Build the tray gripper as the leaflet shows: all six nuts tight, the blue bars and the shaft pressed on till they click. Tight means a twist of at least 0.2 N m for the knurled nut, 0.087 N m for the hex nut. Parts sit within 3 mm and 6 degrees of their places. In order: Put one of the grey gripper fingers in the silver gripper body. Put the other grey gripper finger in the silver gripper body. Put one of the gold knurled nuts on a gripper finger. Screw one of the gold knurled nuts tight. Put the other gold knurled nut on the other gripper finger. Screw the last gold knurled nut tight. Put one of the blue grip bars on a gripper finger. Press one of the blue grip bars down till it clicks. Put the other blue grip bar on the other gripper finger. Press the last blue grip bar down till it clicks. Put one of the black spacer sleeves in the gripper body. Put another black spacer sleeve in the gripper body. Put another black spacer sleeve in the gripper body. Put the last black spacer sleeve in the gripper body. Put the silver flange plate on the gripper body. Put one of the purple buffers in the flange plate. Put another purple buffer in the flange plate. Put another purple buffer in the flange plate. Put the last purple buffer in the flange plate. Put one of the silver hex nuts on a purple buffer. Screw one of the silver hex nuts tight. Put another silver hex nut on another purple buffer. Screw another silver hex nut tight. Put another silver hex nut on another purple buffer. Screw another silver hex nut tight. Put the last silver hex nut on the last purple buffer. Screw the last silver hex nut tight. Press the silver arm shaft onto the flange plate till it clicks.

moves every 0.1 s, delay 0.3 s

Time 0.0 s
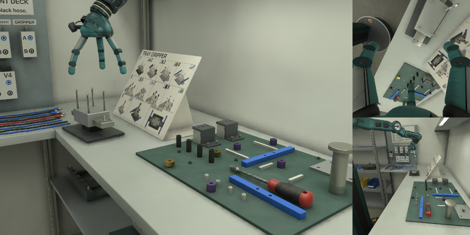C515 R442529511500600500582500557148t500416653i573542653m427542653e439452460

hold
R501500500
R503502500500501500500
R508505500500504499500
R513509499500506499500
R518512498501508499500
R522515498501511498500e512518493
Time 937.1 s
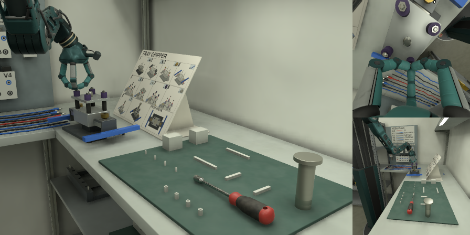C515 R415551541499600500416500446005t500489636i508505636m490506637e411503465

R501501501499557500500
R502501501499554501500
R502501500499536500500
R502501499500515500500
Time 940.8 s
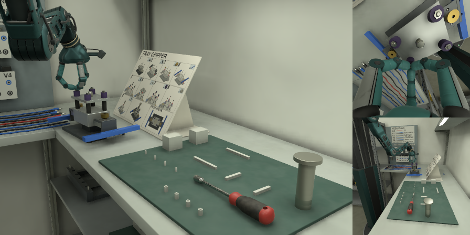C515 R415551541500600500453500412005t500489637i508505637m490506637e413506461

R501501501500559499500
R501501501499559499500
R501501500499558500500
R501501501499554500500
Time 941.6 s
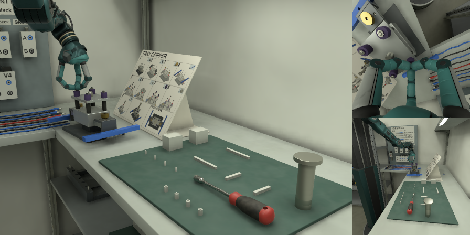C515 R415551541500600500415500553005t500489636i508505636m490506637e408482486

hold
Rt500502498i496498497m504497497
R502501499500496501500t500501499i498499499m502499499
R501501500500477501500t500499500i501500500m499500500
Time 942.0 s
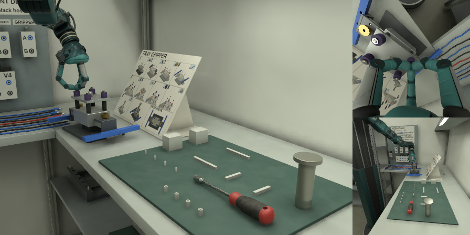C515 R415551541500600500424500564005t500489636i509505637m490506637e409478488

R501501500500457501500t500498500m499501500
R501501499500445500500t500497500i502501500m498501500
R501501499501441500500t500497500i502501500m497502500
R500501499501440500500t500497500i503502500m497502500
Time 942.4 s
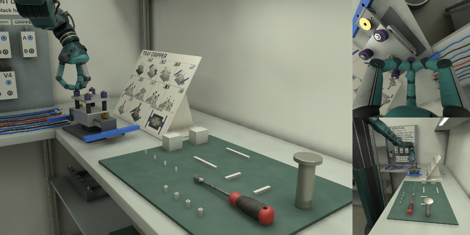C515 R415551541500600500412500548006t500489636i509505637m490506637e409481486

R500500500501440500500i502501500m497502500
R500500500501440500500i502501500m498501500
R501500500501441500500m499500500
R501500500501441500500m501500500
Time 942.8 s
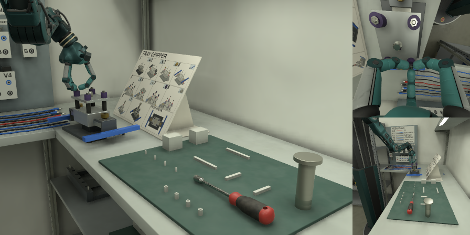C515 R415551541499600499405499468012t500485636i512507637m487507637e409497472

R501500500501444500500
R501499501501463500500
R500499501501484501500
hold
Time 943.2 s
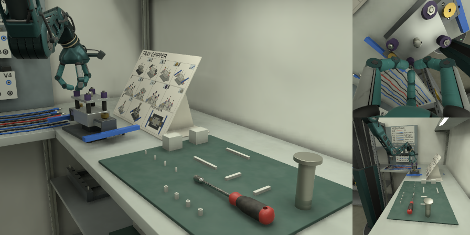C515 R415551541500600499461499408014t500485636i513508637m486508637e413506461

hold
R500500499500501500500t500502501i498499500m502499500
Rt500505501i495497500m505497500
Rt500505500
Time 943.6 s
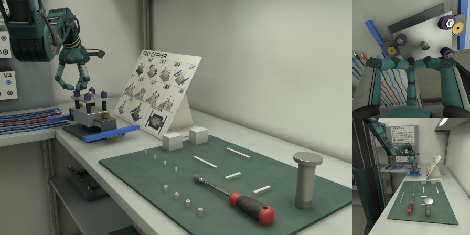C515 R415551541500600500484500401014t500485636i513508637m487508637e415507459

Rt500505500i495497500m505497500
Rt500500499i495497499m501500499
R500501500500504500500t500501499i499499499m501499499
R500502499500523500500t500503498i496498497m504498497
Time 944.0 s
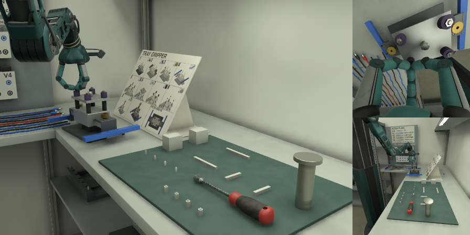C515 R415551541500600500483500401006t500488637i509505637m490506637e415507459

R500502500499544500500t500504498i495497496m506496496
R500501500499556500500
R500501500500559500500
R500501500500559499500
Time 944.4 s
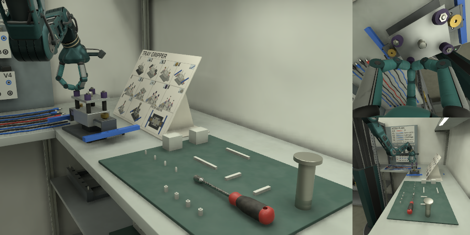C515 R415551541500600500463500407005t500489637i508505637m490506637e414507459

R500501500499559499500
R501501501499559500500
R501501501499558500500
R501501500499556500500
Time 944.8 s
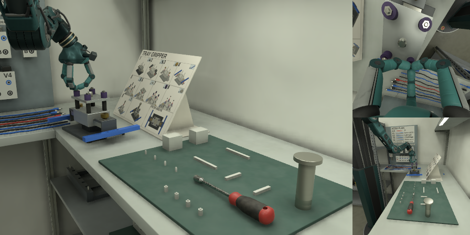C515 R415551541499600500406500465005t500489637i508505637m490506637e409501468

R501501501499553500500
R502501500500537500500
R502501500500516500500
hold
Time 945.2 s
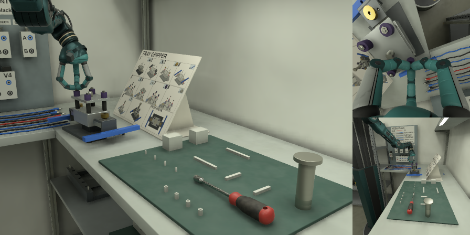C515 R415551541500600500410500544005t500489637i508505637m490506637e408487482

hold
Rt500502498i495498496m505497496
R502501500500496501500t500501500i498499499m502499499
R502502500500479501500t500499500i501500500m499500500
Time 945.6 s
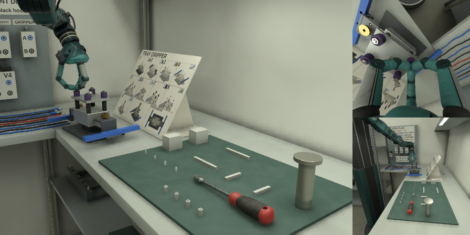C515 R415551541500600500423500564005t500489637i508505637m490506637e409478488

R501502500500459501500
R501502499501447501500t500497500i501501500m498501500
R501501499501442500500t500497500i502501500m497502500
R501501499501440500500t500496500i503502500m496502500
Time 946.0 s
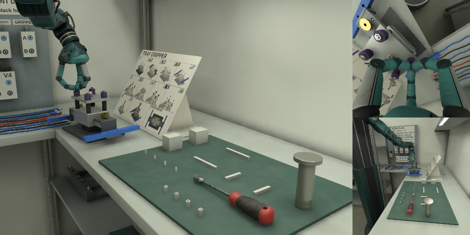C515 R415551541500600499413500549005t500489637i509505637m490506637e408481486

R500500500501440500500t500498500
R500500500501440500500i503502500
R501499500501440500500m500500499
R501500500501441500500i501500500m501500500
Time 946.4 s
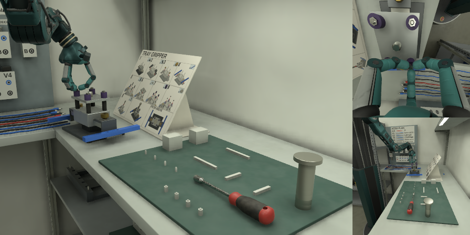C515 R415551541499600499404499471012t500485637i511507637m487508637e408497472

R501499501502443500500
R500499501502461501500
R500499501502482501500m501500500
hold
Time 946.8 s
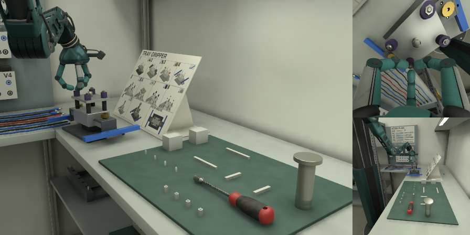C515 R415551540500600499459499409015t500485637i514508637m486508637e413506462

R500500500500500500500
Rt500502500i498499500m502499500
Rt500505500i495497500m505497500
Rt500505500
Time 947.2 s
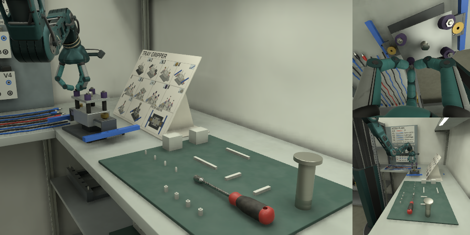C515 R415551541500600500484500401014t500485637i513508637m487508637e415508459

Rt500505500i495497500m505497500
Rt500500499i495497499m501500499
Rt500501499i499499499m502499498
R500502499500502500500t500503497i496498496m505497496
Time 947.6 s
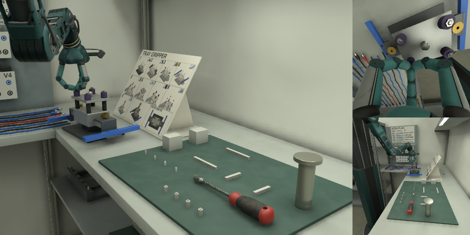C515 R415551541500600500483500401006t500489637i509505637m490506637e415507459

R500502500499519500500i496498496
R500501499499541500500
R500501499500555500500
R500501500500558500500
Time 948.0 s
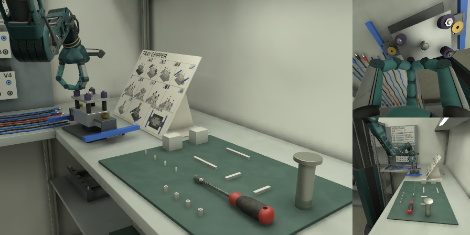C515 R415551541500600500480500402005t500489636i508505637m490506637e415507459

R500501500499558500500m506496496
R500501500499559499500
R501501500499559499500
R501501500500558499500
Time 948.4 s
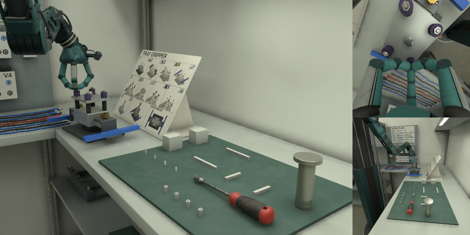C515 R415551541499600500418499443005t500489636i508505637m490506637e411504464

R501501500500557500500
R501501500499555500500
R502501500499540500500
R502500499499519500500
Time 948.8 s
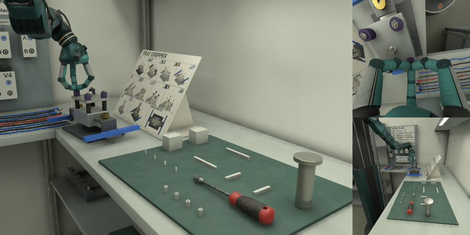C515 R415551541500600501403500522005t500489636i508505636m490506637e408492477

R502501499500505501500
hold
Ri495497497m505497497
Rt500501499i498499498m503498498
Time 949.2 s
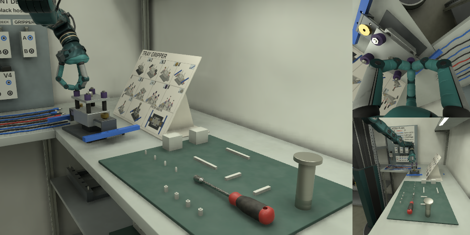C515 R415551541501600500423501564005t500489636i509505637m490506637e409478488

Rt500499500i500500499m501500500
R501501500500486500500i501501500m499501500
R501501500500466501500t500498500i502501500m498501500
R500501499501450501500t500497500i502501500m497502500
R500501499501443501500t500497500i502501500m497502500
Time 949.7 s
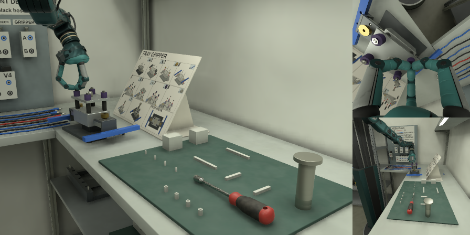C515 R415551541500600500423500564005t500489636i509505637m490506637e409478488

R500500500501441500500i502501500
R500500501501440500500
R500500500501441500500
R501500500501442500500
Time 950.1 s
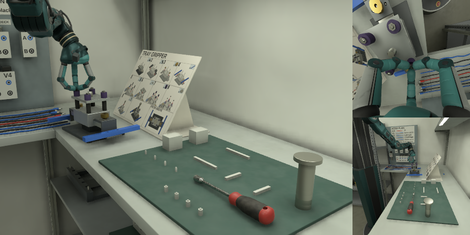C515 R415551541499600499400499510011t500486636i511507637m488507637e408492477

R501500500502442500500
R501500499502441500500
R501499500501452500500
R501499501501474500500
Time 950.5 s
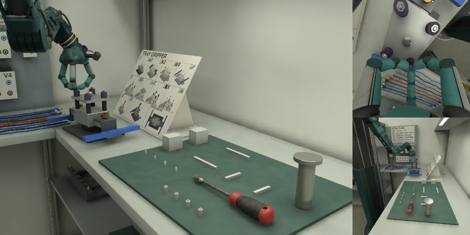C515 R415551541499600499427499432013t500486636i513507637m487508637e411503465

hold
R500501500500499501500
hold
hold
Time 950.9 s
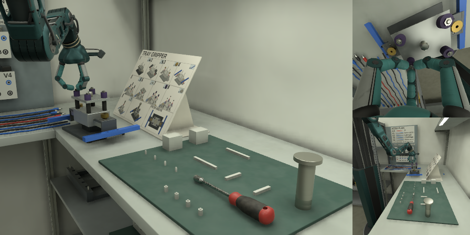C515 R416551541500600500482500402013t500486636i513507637m487508637e415507459

Rt500505501i495497500m505497500
R500500499
Rt500505500
Rt500500499i495497499m501500499
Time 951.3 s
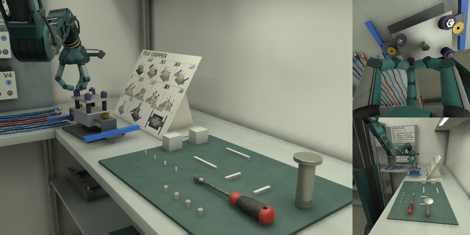C515 R416551541500600500483500401013t500486636i513507637m487508637e415507459

Rt500501498i499499499m502499498
R500501499500504500500t500503497i497498497m505497496
R499501500500524500500t500505498i496498496m506497496
R499501500499544500500t500503499i497498498m504497498
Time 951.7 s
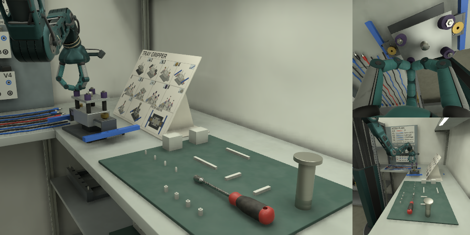C515 R416551541500600500483500401005t500489637i508505637m490506637e415507459

R500501500499555500500t500504499
R500501500499559500500t500504498i496498497m505497497
R500501500500559499500
R500501500500559499500
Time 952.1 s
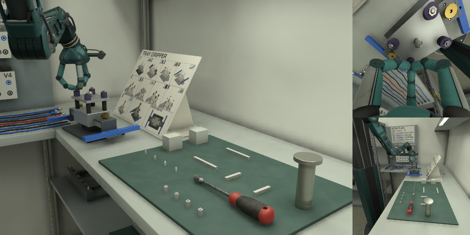C515 R415551541499600500445499417005t500489637i508505637m490506637e413506461

R500501501499559499500
R501501501499559500500
R501501501499557500500
R501501501499553500500
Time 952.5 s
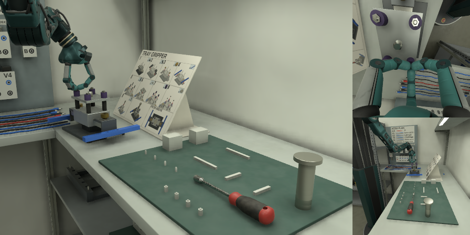C515 R415551541499600501401499485005t500489637i508505637m490506637e409498471

R502501500499536500500
R502501500499516500500
hold
hold
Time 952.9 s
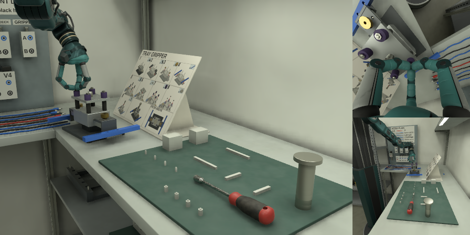C515 R415551541500600501419500559005t500489637i508505637m490506637e408482485

R502501500500500501500
R502501500500496501500t500501500i498499499m502499499
R501501500500479501500t500499500i501500500m499500500
R501501500500459501500
